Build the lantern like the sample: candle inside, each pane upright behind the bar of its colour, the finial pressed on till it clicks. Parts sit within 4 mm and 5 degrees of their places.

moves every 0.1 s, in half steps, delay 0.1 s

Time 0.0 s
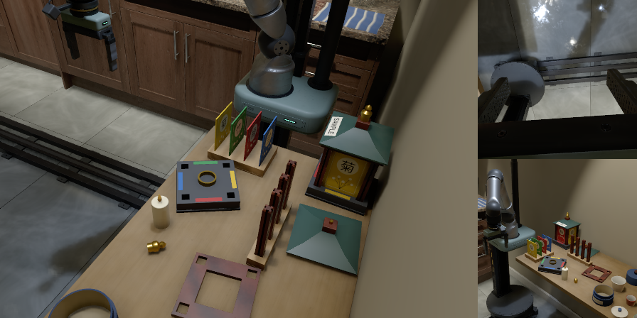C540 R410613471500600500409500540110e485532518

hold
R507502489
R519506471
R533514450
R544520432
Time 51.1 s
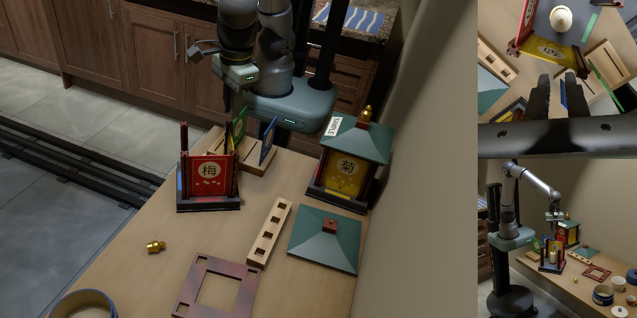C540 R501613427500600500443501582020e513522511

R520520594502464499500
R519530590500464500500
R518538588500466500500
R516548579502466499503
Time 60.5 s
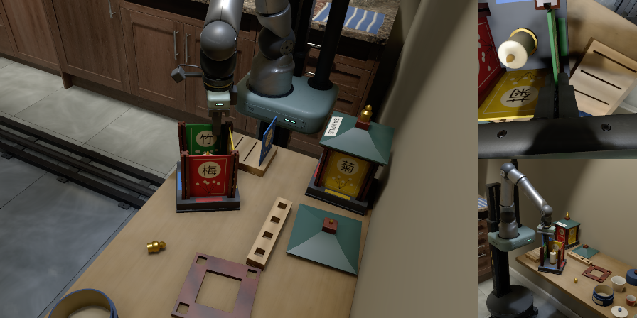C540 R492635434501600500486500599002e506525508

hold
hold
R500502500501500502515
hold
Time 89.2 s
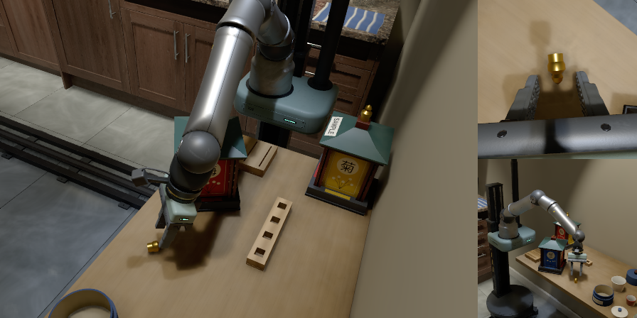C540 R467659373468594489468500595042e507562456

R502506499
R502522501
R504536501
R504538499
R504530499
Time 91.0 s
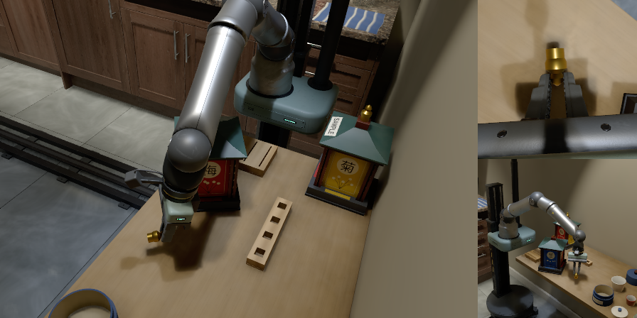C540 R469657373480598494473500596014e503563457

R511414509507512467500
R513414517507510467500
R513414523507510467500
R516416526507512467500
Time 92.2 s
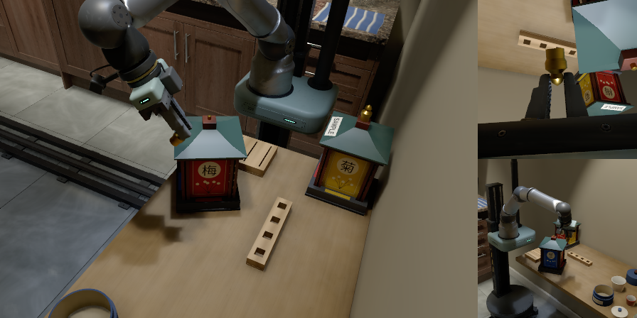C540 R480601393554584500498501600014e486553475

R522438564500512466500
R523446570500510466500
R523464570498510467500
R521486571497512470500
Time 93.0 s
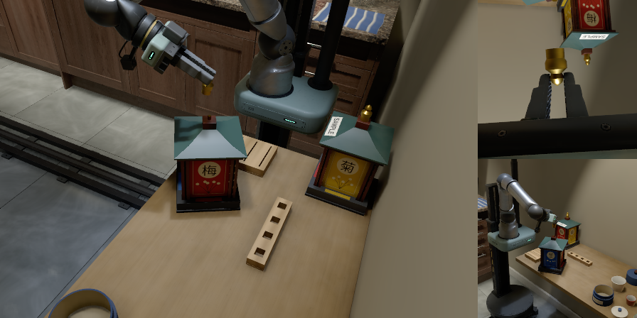C540 R489591419586548486515500599014e483538502

R502546499497506482500
R500532500498504488500
R500516500
hold
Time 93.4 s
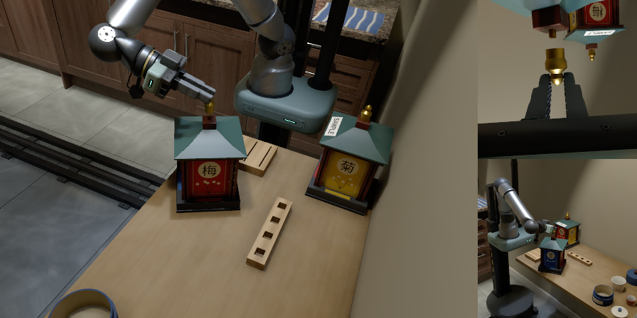C540 R490601420592535481520500598014e477542502

R500502500
hold
hold
R500506500499500498500
R501512498
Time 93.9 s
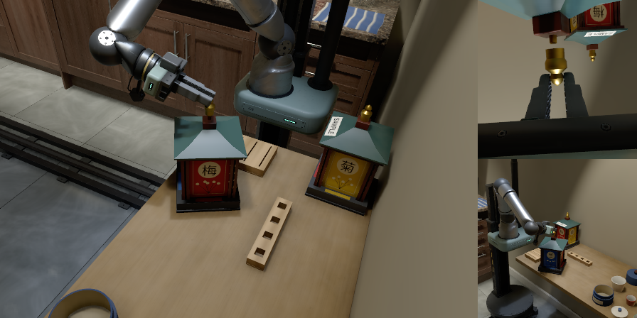C540 R490602420592535481520500598014e477543502

R499516498
R500516500498500501500
R500510500
R500504500
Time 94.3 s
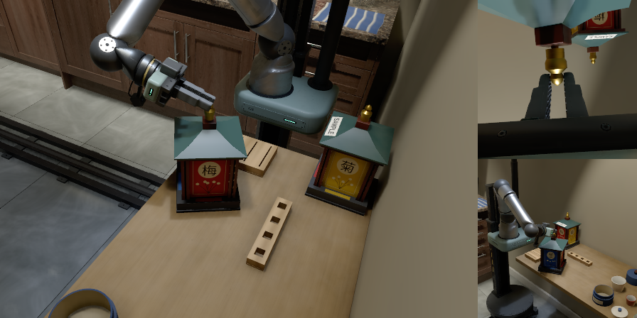C540 R490605419592534481520501598014e475544501

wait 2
R500508500
R500514500
R500520500
R500524500
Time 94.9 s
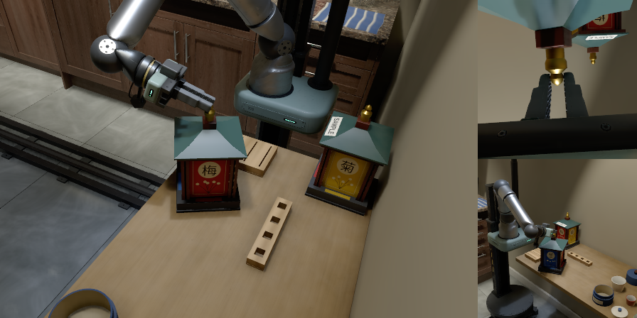C540 R490605419592533480520502598014e475545501

R500526500
R500526500
hold
hold
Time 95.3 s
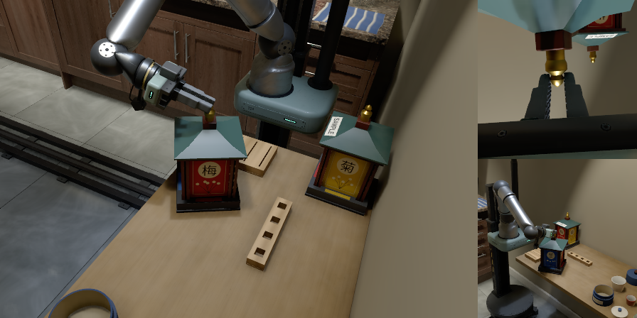C540 R490606419593531480520502598015e474545501

R499516498
R499506498
R500498500
R500492500
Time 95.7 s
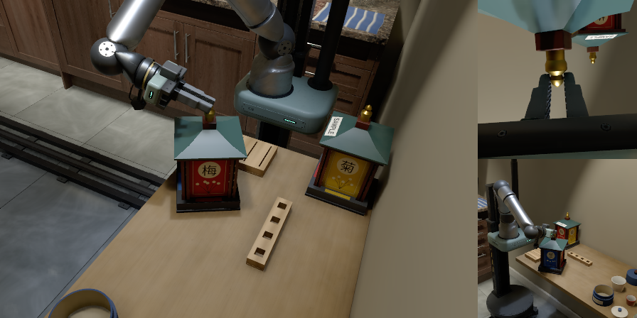C540 R490606419593532481520502598014e474545501

hold
hold
R500498500
hold
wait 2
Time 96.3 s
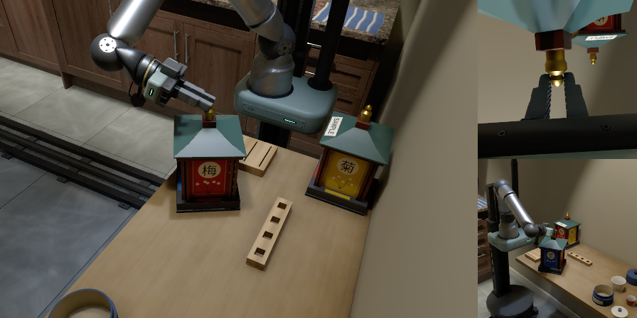C540 R490605419592534481520501598014e476544501

R500504500
R500506500
R500504500
R500502500500500500515
hold
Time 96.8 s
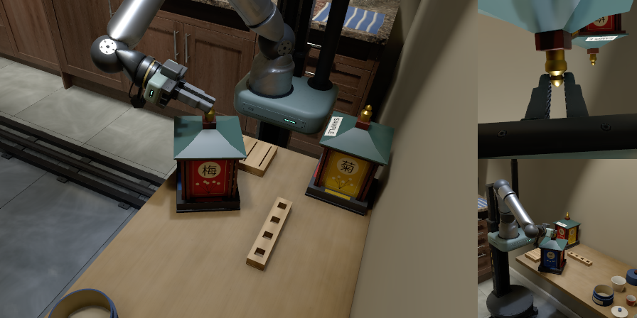C540 R490605419592534481520501598014e475544501

hold
hold
R498498501
R486488502
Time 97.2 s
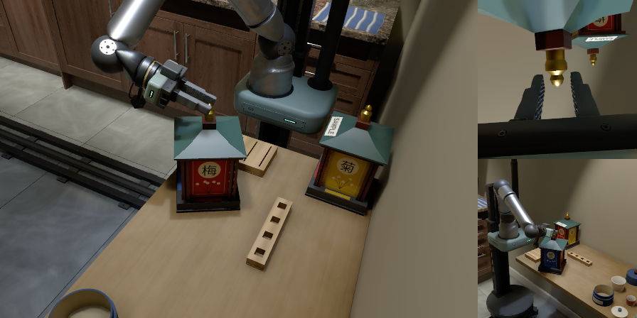C540 R490606419592534481520501598029e475544501

R473476506500500500506
R461460510
R455446510500500500540
R453438510500500500540
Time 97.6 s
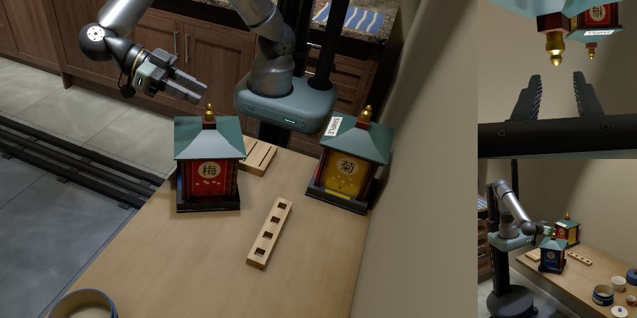C540 R483598421592534481520501598050e475544502

R455436510500500500540
R467446508500500500535
R480464504
R490484501
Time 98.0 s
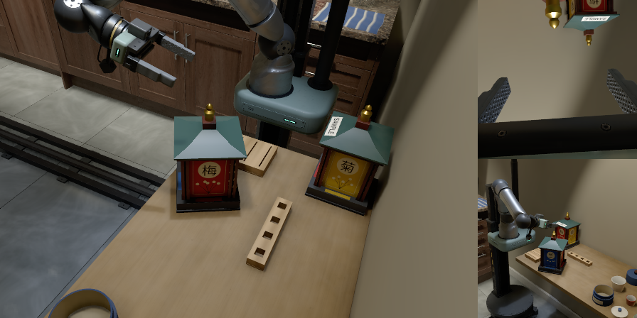C540 R474586423592534480520501598110e474544503

hold
R500500500
hold
hold
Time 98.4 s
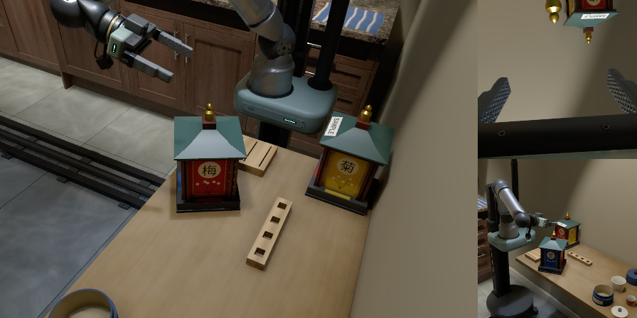C540 R474585423592534481520501598110e474544503

hold
hold
hold
hold
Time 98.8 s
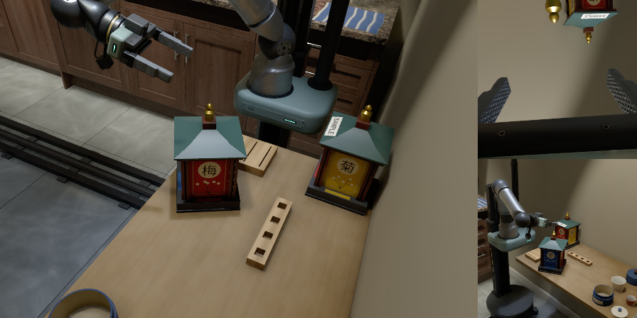C540 R474585423592534481520501598110e474544503

hold
hold
hold
hold
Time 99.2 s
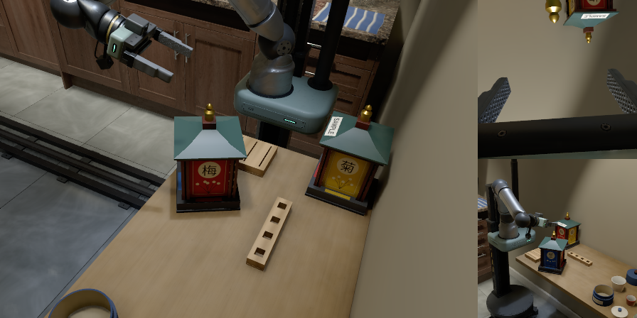C540 R474585423592534481520501598110e474544503

done
